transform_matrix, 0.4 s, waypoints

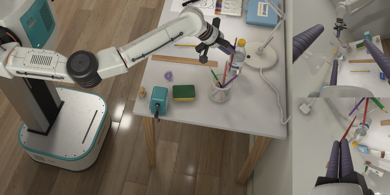R 911 61 1058, 65 27 -71, -65 -29 -70, 9. L 615 381 1189, 45 -89 -7, -84 -39 -37, 116. Camera 870 -833 1973, -19 54 -82, 96 27 -5
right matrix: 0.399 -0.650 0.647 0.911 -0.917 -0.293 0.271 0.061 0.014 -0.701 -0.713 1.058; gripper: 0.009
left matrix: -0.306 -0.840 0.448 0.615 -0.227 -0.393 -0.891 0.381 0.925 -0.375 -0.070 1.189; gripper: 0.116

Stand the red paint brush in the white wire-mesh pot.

right matrix: 0.398 -0.649 0.648 0.915 -0.917 -0.292 0.271 0.062 0.013 -0.702 -0.712 0.962; gripper: 0.000
left matrix: -0.306 -0.840 0.449 0.615 -0.227 -0.393 -0.891 0.380 0.925 -0.375 -0.071 1.189
